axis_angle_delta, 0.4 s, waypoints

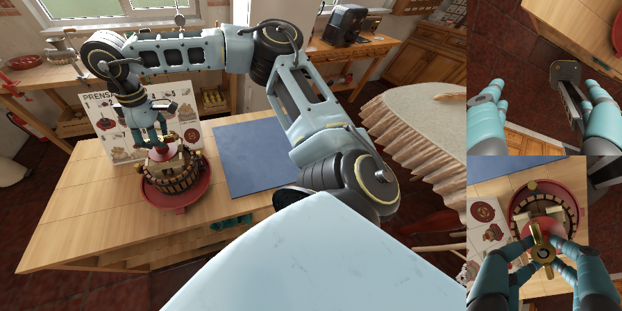R 485 -109 251, 0 0 -100, -76 66 0, 14, tips 19 -17 129, 19 13 131, -19 15 130, -19 -7 129. L 328 309 344, 0 0 -100, 0 -100 0, 112, tips 19 66 131, 19 -66 131, -19 -66 131, -19 66 131. Base. Head -44 52. Camera 107 -51 584, 44 -43 -79, -69 -72 0

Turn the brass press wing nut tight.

right position: 0.1 -0.2 0.1; rotation: 0.26 -0.20 -0.94 1.4; gripper: 1.3; thumb: 0.0 -0.1 0.0; index: 0.0 0.1 0.0; middle: 0.0 0.1 0.0; ring: 0.0 -0.2 0.0
left position: 0.0 0.0 0.0; rotation: 0.77 -0.62 0.14 0.1
base: 0.0 0.0 0.0
